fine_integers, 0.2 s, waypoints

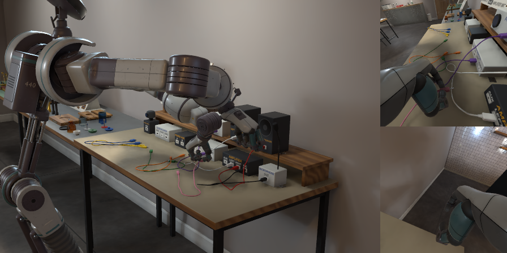R 578 -514 1036, 25 0 -97, -1 -100 0, 20, tips 24 30 133, 25 86 135, 9 54 93. L 672 -101 853, 37 0 -93, 39 -91 16, 0, tips 24 -45 133, 27 -72 136, 9 -56 79. Base. Camera -589 -1731 1571, 57 78 -26, 81 -59 0
57812,-51358,103580,31135,-143,4003,2020,2405,2978,13336,2525,8647,13526,884,5430,9256,67154,-10069,85276,29349,6423,5654,0,2374,-4515,13260,2743,-7183,13559,852,-5551,7889,0,0,0

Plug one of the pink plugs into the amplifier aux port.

57876,-51314,103669,31130,-140,4015,2012,2391,2972,13336,2524,8641,13530,886,5419,9194,69572,-10187,83790,29074,3474,5418,0,2852,-7037,11704,3224,-4748,11872,852,-5553,7879,10,0,0
